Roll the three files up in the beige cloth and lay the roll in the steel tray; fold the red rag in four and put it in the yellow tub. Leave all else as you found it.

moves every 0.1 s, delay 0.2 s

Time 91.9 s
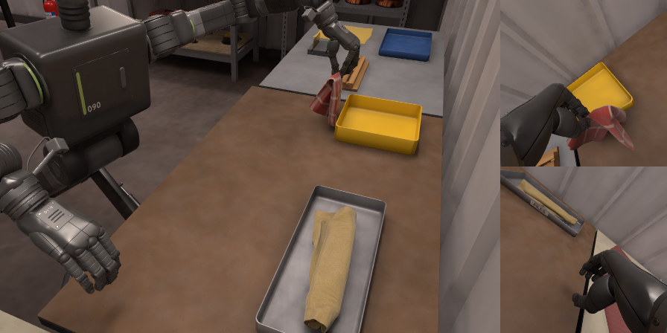C536 R437627355514599496590486459038t515520624i521573626m504573625r488574622l472575610e329586361 L568612513501600499407501537000t512464624i520450625m504449625r488453622l472451609e496583579

L540515483
L538519483499500498500
L537521484
L534524485499500497500
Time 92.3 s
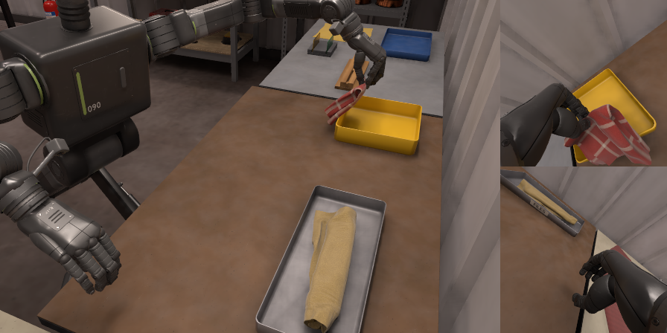C536 R437627355514599496590486460038t515520624i521573626m504573625r488574622l472575610e329586361 L583617508502600499407502537000t512464624i520450625m504449625r488453622l472451609e502579570

L530527486
L525531488e513504474
L521532490500500498500
L517531492
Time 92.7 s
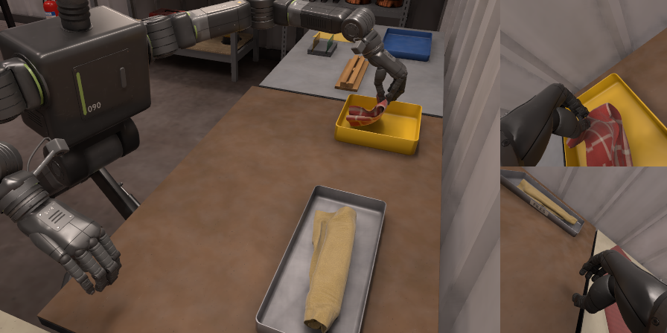C536 R437627355513599496590486460038t515520624i521573626m504573625r488574622l472575610e329586361 L598629501504600498407505537000t512464624i520450625m504449625r488453622l472451609e511580556

L513528494499500498500
L509524496
L505519498
L502510498t506476490i500511495m501504497r499496501l499496501
